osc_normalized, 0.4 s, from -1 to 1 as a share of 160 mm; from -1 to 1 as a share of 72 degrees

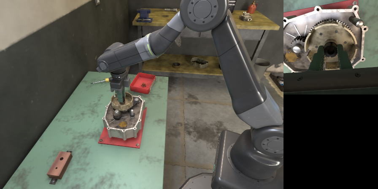R 637 -34 151, 0 0 -100, 22 -98 0, 25. Camera 278 477 676, 34 -69 -64, -90 -43 -1

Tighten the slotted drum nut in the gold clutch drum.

[0.002, -0.002, -0.001, 0.000, 0.000, 0.000, 0.33]
